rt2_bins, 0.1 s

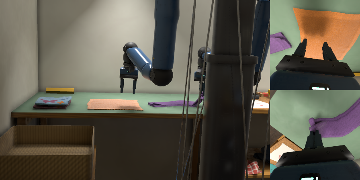R 422 -59 856, 5 -3 -100, 35 94 -1, 6. L 380 357 866, 7 4 -100, 9 100 4, 54. Base. Camera -1168 392 1102, 99 -5 -15, -4 -100 3

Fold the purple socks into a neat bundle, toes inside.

0 129 140 136 128 124 138 238 128 128 128 128 128 128 108 128 128 128
